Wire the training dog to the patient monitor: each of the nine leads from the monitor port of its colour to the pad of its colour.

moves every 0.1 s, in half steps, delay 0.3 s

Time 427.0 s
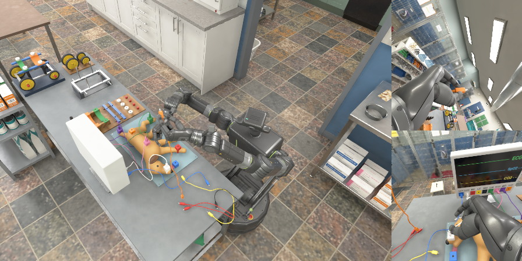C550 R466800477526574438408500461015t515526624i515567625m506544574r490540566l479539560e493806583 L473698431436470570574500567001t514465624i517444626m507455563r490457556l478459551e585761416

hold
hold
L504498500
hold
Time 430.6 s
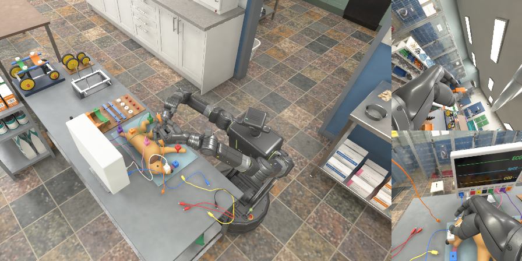C550 R466800477526574438408500461015t515526624i515567625m506544574r490540566l479539560e493806583 L472702431436470570574500568001t514465624i517444626m507455563r490457556l478459551e585763413

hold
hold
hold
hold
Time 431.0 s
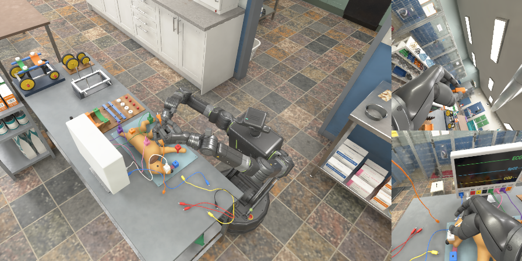C550 R466800477526574438408500461015t515526624i515567625m506544574r490540566l479539560e493806583 L472702431436470570574500568001t514465624i517444626m507455563r490457556l478459551e585763413

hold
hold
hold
L509512489
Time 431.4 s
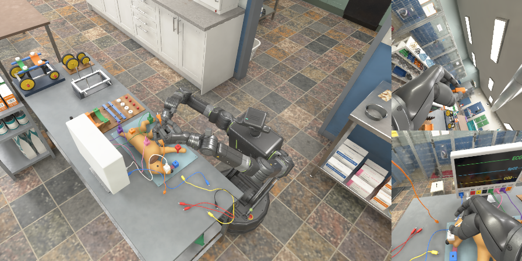C550 R466800477526574438408500461015t515526624i515567625m506544574r490540566l479539560e493806583 L472702431436470570574500568001t514465624i517444626m507455563r490457556l478459551e585763413

L513530477
L516556465
L518574463498500500500
L514576471486502501500
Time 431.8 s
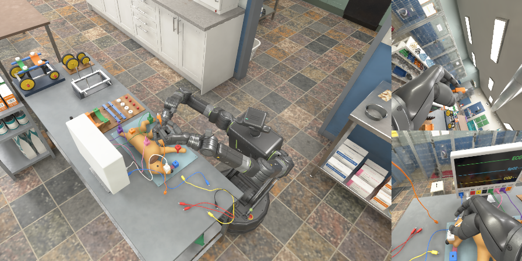C550 R466800478526574438408500461015t515526624i515567625m506544574r490540566l479539560e493806583 L472703430436470570574500568001t514465624i517444626m507455563r490457556l478459551e585763412

L507568486474504502500
L500556500466506502500
L496550506462508502500
R502498500 L497542510460508503500
